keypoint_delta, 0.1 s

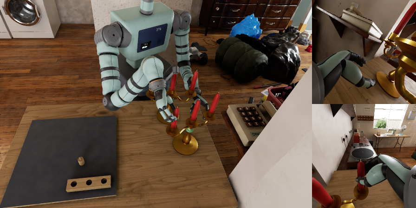R 109 543 483, 65 72 -23, -31 -2 -95, 13, tips 13 25 104, 18 49 105, 4 50 105. L 265 726 669, -40 29 -87, -91 0 42, 53, tips 13 -6 104, 18 -71 106, 3 -72 106. Base. Camera 790, 5 71 71, 100 -7 0

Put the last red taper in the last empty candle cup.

R500500500496501488504501512t501508498i499495498m499496498 L500500500496500502504500498i500500500m500500500
